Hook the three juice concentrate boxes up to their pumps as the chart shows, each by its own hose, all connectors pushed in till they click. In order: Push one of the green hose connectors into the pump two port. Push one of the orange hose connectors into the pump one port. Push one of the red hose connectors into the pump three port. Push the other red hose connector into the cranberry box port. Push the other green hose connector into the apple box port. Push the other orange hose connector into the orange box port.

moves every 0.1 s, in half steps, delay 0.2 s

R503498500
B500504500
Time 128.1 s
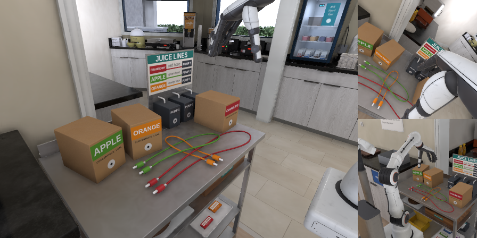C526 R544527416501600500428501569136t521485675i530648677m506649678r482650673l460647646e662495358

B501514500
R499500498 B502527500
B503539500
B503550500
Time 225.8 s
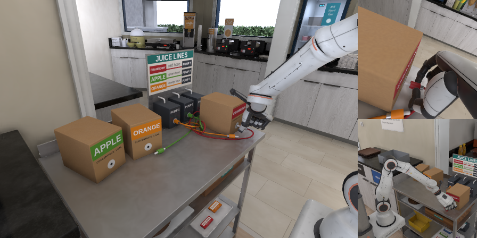C526 R584625465479596520570500571003t526549654i529582657m509565589r485561579l469560572e601499350

Rt502510496i501490495
Rt501509496i502491495m500500499r500501499
R502500499m500500501r500500501l501500501
R502500499i502490495
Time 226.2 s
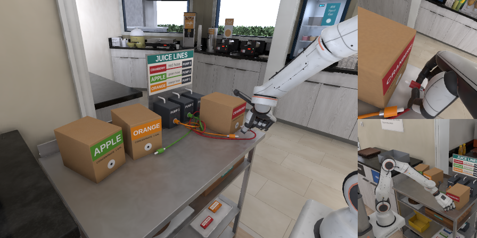C526 R587625463479596520570500571004t527548654i525583657m509565587r486562578l468560571e603498347

hold
R497500502499498498500
R489500511498492497500
R484500518496490495500
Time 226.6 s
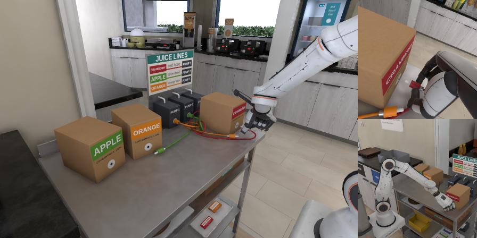C526 R587625463479596520570500571004t527548654i526583657m509565588r486562579l468560572e603498347

R484498515498494497500
R487498510
R491498507
R492500506
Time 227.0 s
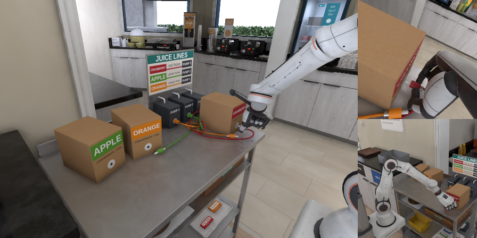C526 R583625466481597517567500575004t527548654i526583657m509565588r486562579l468560572e601499350

R494498505t500512496i502488494m500499501l501499501
Rt501514494i503485492
Rt502517493i503483491m500500501
R495498504500498500500t503519492i504481490
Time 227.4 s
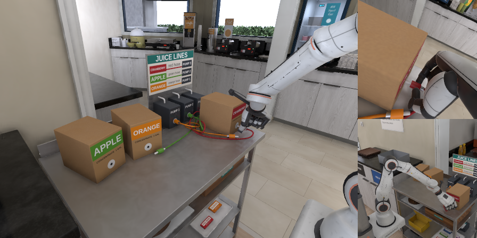C526 R583625466481597517567500574004t526548653i525583656m509564589r486562579l469560572e601499351

Rt503521490i505479488
Rt503522490i505478487
hold
hold
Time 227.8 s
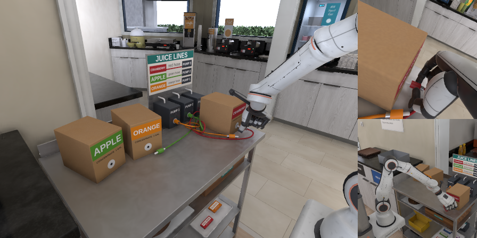C526 R583625466480597517567500575003t526549653i525583656m509564589r486562579l469559572e601499351

R499498498
R507498489
R516498482
R523498477t502519491i504480488
R519498482t501515493i503484491m500500498r500501498l500501499
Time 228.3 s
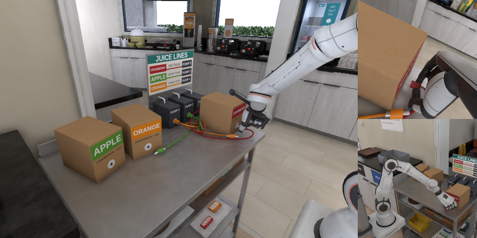C526 R584625466480597517566500575003t526549653i525583656m509564589r486562579l469559572e601499350

Rt501511496i502488494m500501497l500501498
R503500498t500508497i499489495m500500498l500501499
Ri502490495m500500501r499500500l501500500
hold
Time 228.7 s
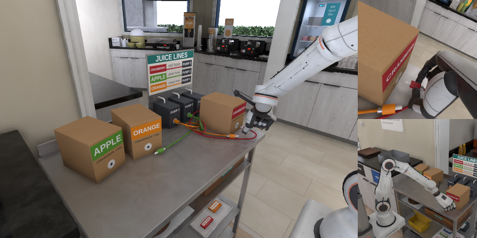C526 R587625462480597517566500575004t526548654i525583656m509565587r486562578l468560571e603498347

Rr500499501l501499501
hold
Rt500510496
hold
R492498506
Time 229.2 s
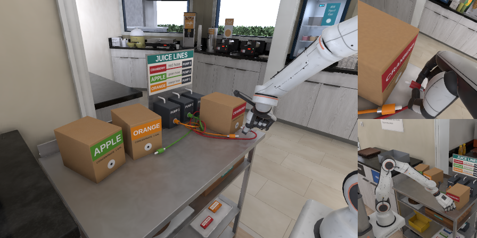C526 R587625462480597517566500575004t526548654i525583657m509565588r486561579l468559572e603498347

R484498515500502500500
R482500519i502489494
R486500514499502498500t501512495i503487493
R487498510t501514494i503486492
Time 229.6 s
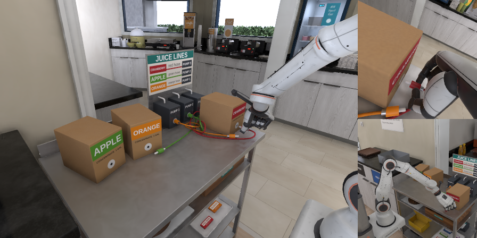C526 R585625465481597517567500574004t526548654i525583657m509565588r486561579l469559572e602498349

R489498509t501510496i502489494
R493498508t501512495i502487493
Rt503515494i503485492
R494498505t503517493i503483491
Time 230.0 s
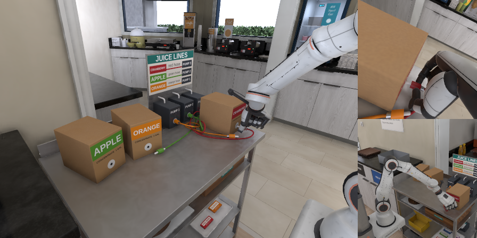C526 R583625467482597516568500574004t525548654i526583656m509565588r486561579l469559572e601499351

Rt504520491i504480489
Rt504522490i504478487
Ri505478487
R494498502
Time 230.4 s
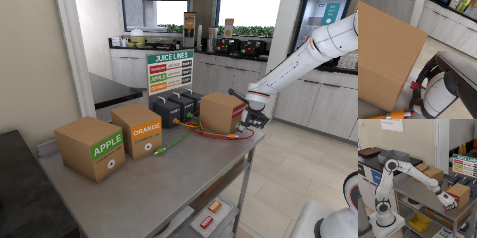C526 R583625467481597517568500574003t524549653i526582656m509565588r486561579l469559572e601499351

R499498496
R509498488
R518498481
R524498479t504518492i504481490
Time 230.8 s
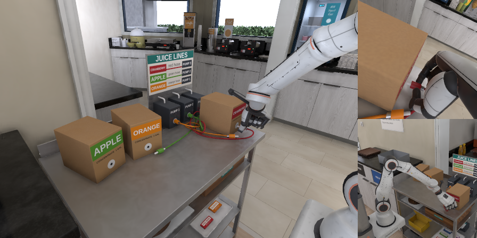C526 R584625466481597517567500574003t525549654i526582656m509565588r486561579l469559572e601499350

R518500484t503514494i503485492m500500498r499501498l500501499
Rt502510496i502489494
Rt501509497i499490495m500500499r500501499
Rt501509496m500500501l501500501
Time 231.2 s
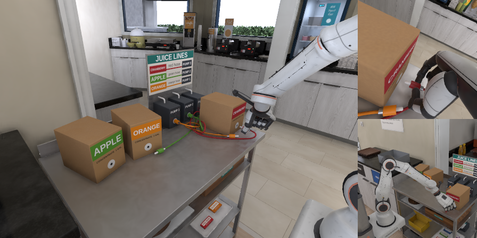C526 R587625463481597517567500574004t526548654i526582656m509565587r485562578l468560571e602498348

hold
R491496505r500500501l501499501
R483492511500502500500
R480494513
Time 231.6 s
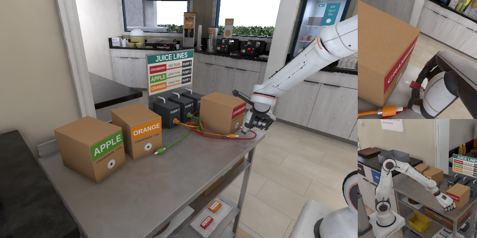C526 R586625463481597517567500574005t527547654i526582656m509565588r486562578l468560571e602498348

R484496512t500513495i502488494m500500501
R489498509t501515493i503486492
R492498509t500511495i502489494
Rt501510496i502490495
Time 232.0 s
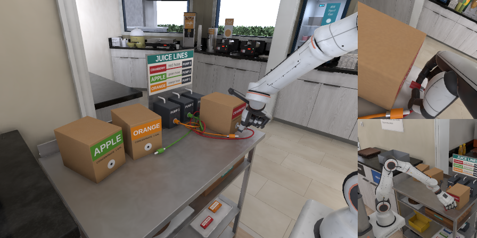C526 R583624466482597517568500573004t526548654i526582656m509565589r486562579l468559572e601499350

Rt501512495i502488494
Rt502515494i503486492
Rt502517493i503483491
Rt502520491i504480489
Rt503522489i505478487
hold
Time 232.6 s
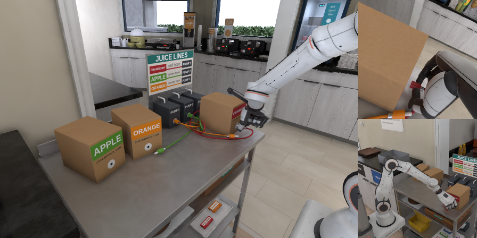C526 R582624467481597517568500573004t526548654i526582656m509565589r486562579l468559572e601499351

R499498498497500505500
R498498501492500509500
R495498504502500499500
R488498507514498486500
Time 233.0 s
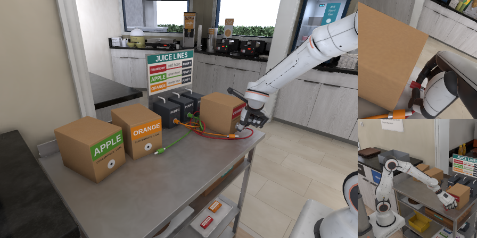C526 R582624467480597516568502573003t526549654i526582656m509565589r486562579l468559572e601499351

R485498507514498486500
R489498506502500499500
R492498503493500508500
hold
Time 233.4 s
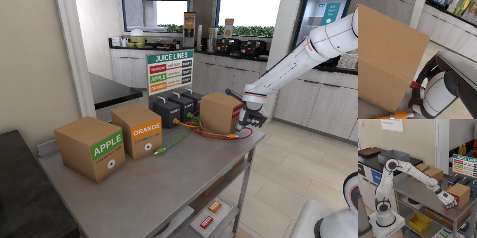C526 R581624468484597520568496573003t526549653i526582656m509565589r486562579l468559572e600499352

hold
hold
R497498502
R498498501
R495498504494498505500
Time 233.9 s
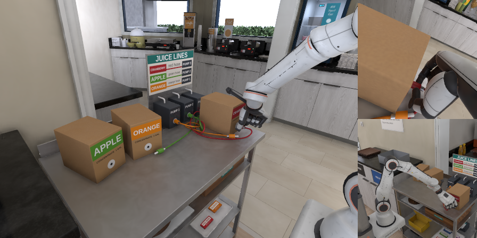C526 R581624468481597517568500573003t526549653i526582656m509565589r486562579l468559572e600499352

R489498506491500507500
R482496509503500498500
R476496511516498485500
R476494511t503521490
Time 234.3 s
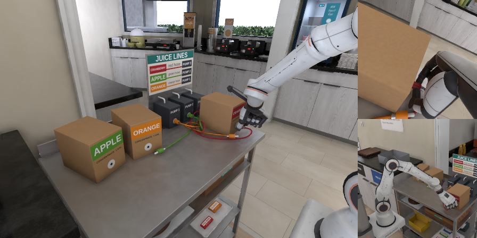C526 R581624468479597515569503573003t525549653i526582656m509565589r486562579l468559572e600500353

R479494512500498500500
R485496510494498505500
hold
hold
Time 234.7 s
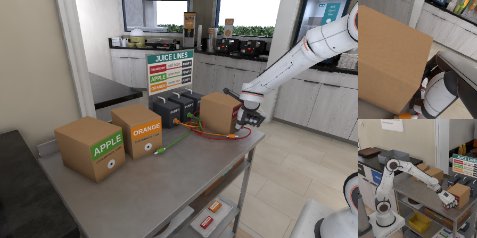C526 R579624469482597518569499572003t523549653i526582656m509565589r486562579l468559572e599500353

R490496503t503519491i504480489
R492496503t502509496i502490495
R494496502t500499500i500499500
R494496499i499501500
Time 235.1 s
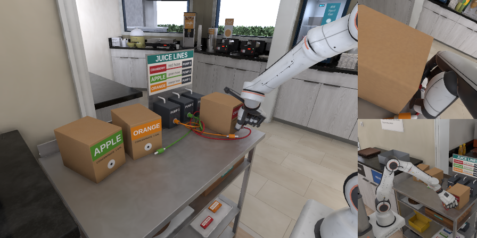C526 R580624469481597517569500573003t524549654i527583657m509565589r486562579l468559572e599500353

R498494497500498500500t500498500i500501500
R505490493t500498500i500501499
R510476490t500496500i499502499
R508464484502498499500t500495500i498507499m500498507r500497506l501498505
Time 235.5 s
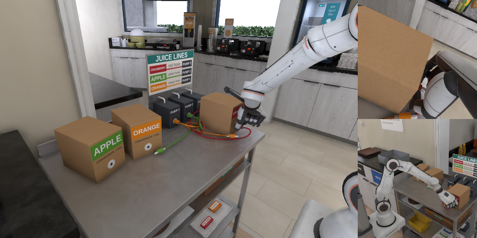C526 R579624469481597517568500573007t523547654i526586657m509565589r486562579l468559572e599500353

R488468469508496491500t501496501i499506500m500497510r500498505l500498504
R468480454516494485500m500497510r500497510l501497508
R455500446521492481500m500500508r500499506l501499503
R452514446522492483500m500500507r500500505l502497505
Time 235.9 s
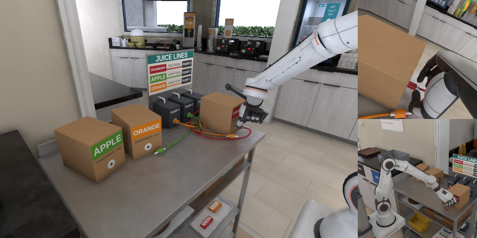C526 R578617463486596523566492575013t524542654i524592656m509561598r486559585l469557577e601497344

R460526455514494489500r500500503l501498504
R472528468506498495500r500500503
R486520483l500500502
R495508494r500499502l500501502
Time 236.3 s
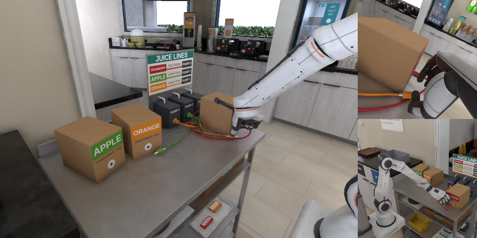C526 R570621454494594534561477575014t524542655i524592656m509561605r486558591l470554582e597497342

R500500500498498501500
Rr500499502
hold
R500502500
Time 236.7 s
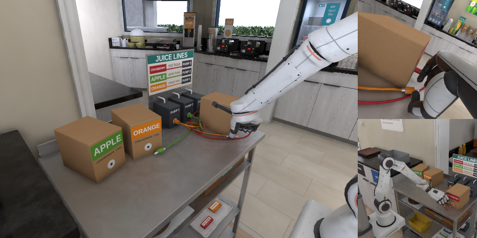C526 R569622454494594533561477576014t524542655i524592656m509561605r486557593l469555584e597497343

R498514504
R495524509
R493528511
R495526509
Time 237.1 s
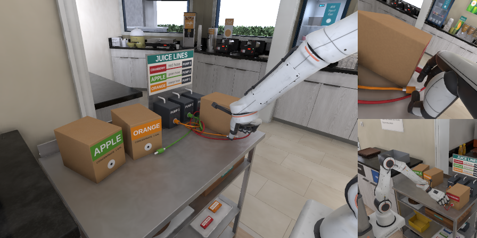C526 R568625455494594533561477576014t524542655i524592656m509561605r486557594l469555584e595498345

R498522504
R501516502
R500508500
hold
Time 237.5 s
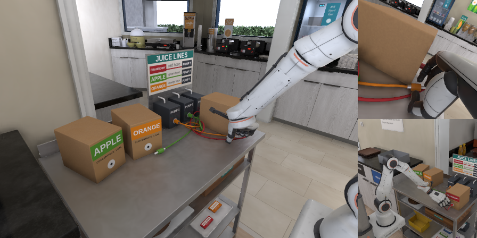C526 R568630456494594533561477576013t524542654i524592656m509561605r486557594l469555584e592500350

hold
Rt500499501
Rt500501501i500497500
Rt500504500i501495500
hold
Rt500503500i501495500
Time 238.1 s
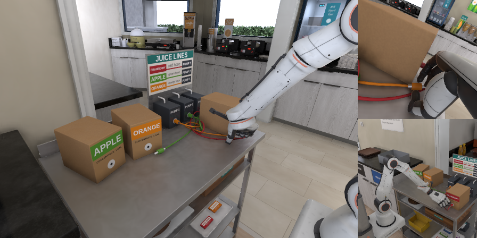C526 R567630456494594533561477576012t524543654i524591657m509561605r486557594l469555584e592500350

R503500500t500502500i500501500
Rt499502500
Rt499503500
Rt499504500
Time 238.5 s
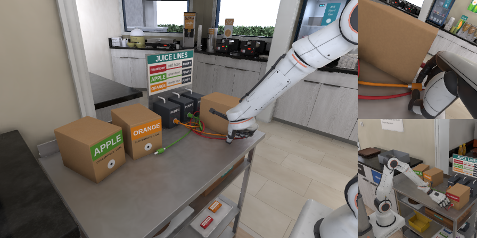C526 R568630456494594533561477576007t525546654i525587657m509561605r486557594l469555584e592500350

Rt500504500
Rt500501499i500497499r500500499
Rt501506497i501492497m500500497r500500496l501501497
Rt501510495i502487495m500500495l501501496
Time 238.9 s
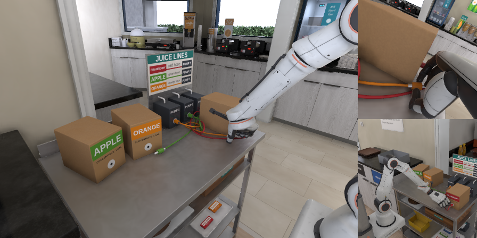C526 R568630456494594533561477576005t525549655i525589657m509561605r486557594l469555584e592500350

Rt501512495i502487494r500500496
Rm500500495r500500496l501501496
Rt501512495i502489495m500500496r500500496
Rm500500496r499500496l501501497
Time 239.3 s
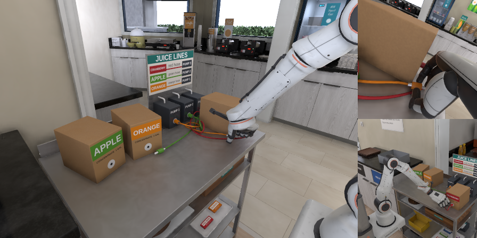C526 R568630456494594533561477576002t525549654i525585655m509562600r486557589l470556580e592500350

Rm500500496r499501496l500501497
Rt501513494m500500496r500501496l500501497
R500496497m500500496r500501496l500501497
R498486491m500501496r500501497l500501497
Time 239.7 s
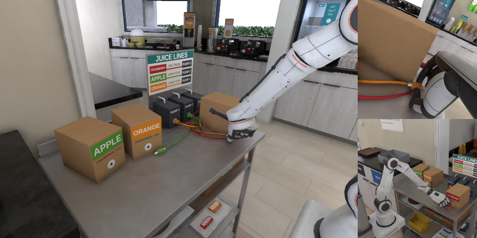C526 R568630456494594533561477576002t525550654i526585655m509562595r486558585l470558576e592500350

R493474485501502502500
R481470469498508504500i502488495m500502498r499502498l500501498
R467476455498516507500
R451486442497524510500
